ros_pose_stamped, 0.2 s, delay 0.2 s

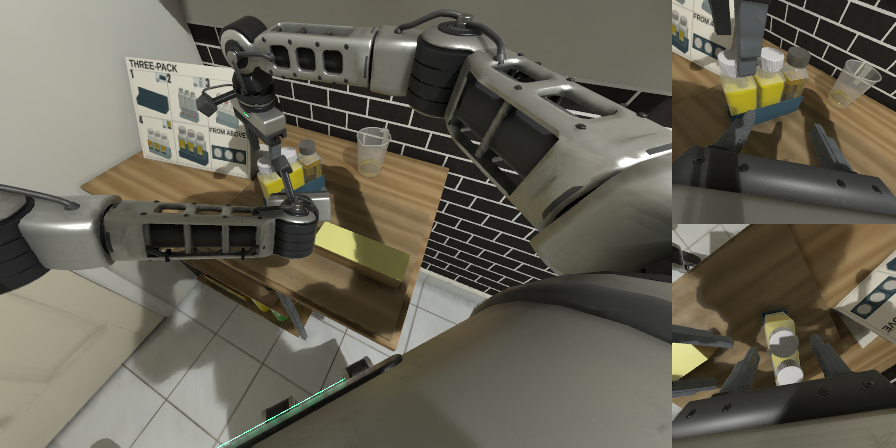R 578 -62 186, 14 9 -99, 93 34 16, 72. L 477 -115 136, 82 -30 -48, -34 -94 -1, 77. Base. Head -24 52. Camera 109 -31 499, 56 -25 -79, -41 -91 0
right_pose: {position: {x: 0.5781, y: -0.0625, z: 0.1865}, orientation: {x: 0.570, y: 0.817, z: 0.076, w: 0.031}}
right_gripper: {position: 0.0716}
left_pose: {position: {x: 0.4767, y: -0.1151, z: 0.1362}, orientation: {x: 0.848, y: -0.152, z: 0.501, w: 0.087}}
left_gripper: {position: 0.0770}
base: {forward: 0.0000, left: 0.0000, turn_left: 0.000}
head: {pan: -0.418, tilt: 0.909}

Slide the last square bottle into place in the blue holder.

right_pose: {position: {x: 0.5825, y: -0.0618, z: 0.2147}, orientation: {x: 0.796, y: 0.604, z: 0.039, w: 0.017}}
right_gripper: {position: 0.0896}
left_pose: {position: {x: 0.4766, y: -0.1150, z: 0.1362}, orientation: {x: 0.848, y: -0.152, z: 0.501, w: 0.087}}
